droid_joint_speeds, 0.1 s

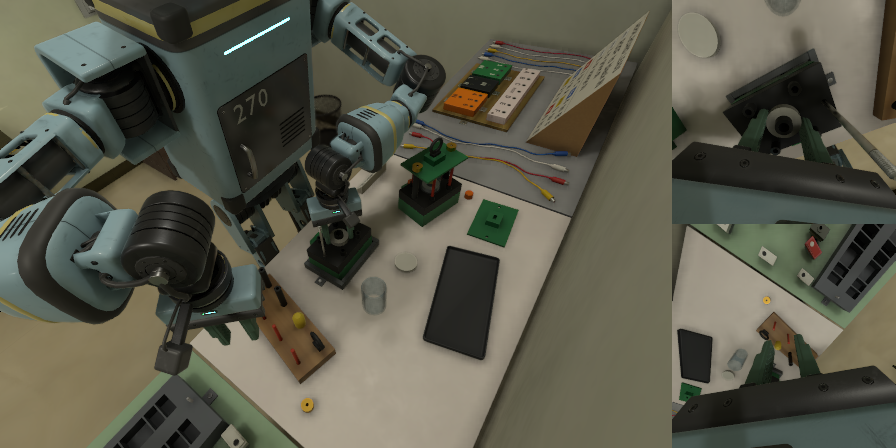R joints 88 74 -74 113 90 -98 84, 380 -392 279, 0 0 -100, -71 -71 0, 29. L joints 74 4 -97 102 65 -87 61, 285 -60 85, 1 0 -100, -64 -77 0, 44. Torso joints 517. Base. Camera 648 -451 731, -45 48 -75, 80 60 -10

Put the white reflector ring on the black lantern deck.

[0.00, 0.00, 0.00, -0.01, 0.00, 0.00, -0.01, 0.73, 0.00, 0.00, -0.01, -0.02, -0.01, 0.01, -0.02, 0.46, -0.002, 0.000, 0.000, 0.00]
